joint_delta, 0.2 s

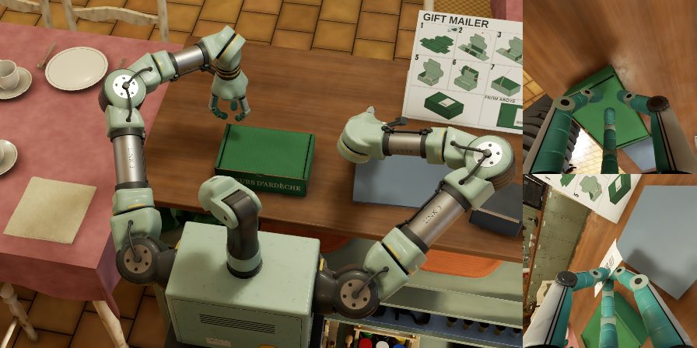R joints 127 43 -116 132 -148 92 73, 536 -206 194, 76 -8 -65, -64 7 -76, 0, tips 0 -12 144, 5 -1 147, -5 -1 146. L joints 118 23 -116 78 -93 98 18, 574 146 149, 3 0 -100, 100 0 3, 25, tips 0 21 147, 18 -10 146, -17 -10 147. Torso joints 291. Base. Camera -684 -191 1555, 60 13 -79, 18 -98 -3

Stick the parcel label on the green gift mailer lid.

R480383531498494544574527t500517489i469485473m531487474 L500501500500500500500501t500500500i500500500m500500500 B500500500
